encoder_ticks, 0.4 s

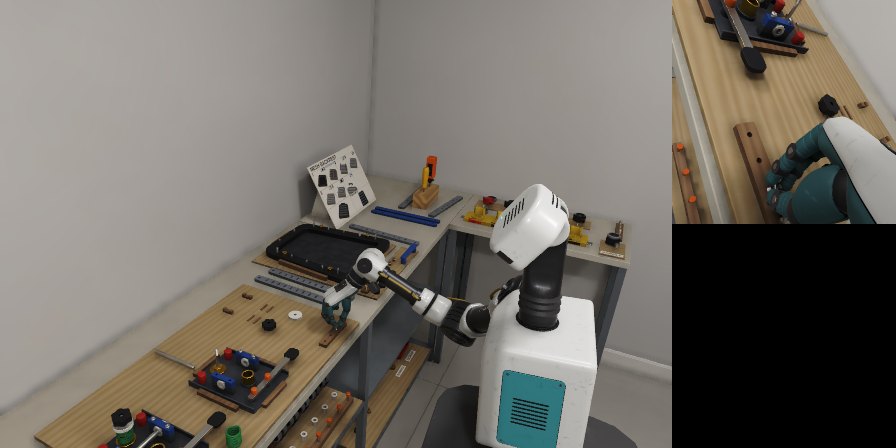R joints 30 38 86 58 -83 -34, 543 -404 847, 0 0 -100, 82 57 0, 2, tips 15 36 125, 24 51 126, 6 55 126, -9 41 61, -21 40 55. Torso joints 300. Base. Camera 57 801 1773, 35 -84 -42, -92 -39 2
2393,2478,3031,2710,1105,1656,2,15,36,125,24,51,126,6,55,126,-9,41,61,-21,40,55,300,0,0,2048

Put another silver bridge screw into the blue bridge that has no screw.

2449,2385,3071,2611,1032,1709,0,16,41,123,23,50,124,6,52,124,-10,41,61,-21,40,55,300,0,0,2048
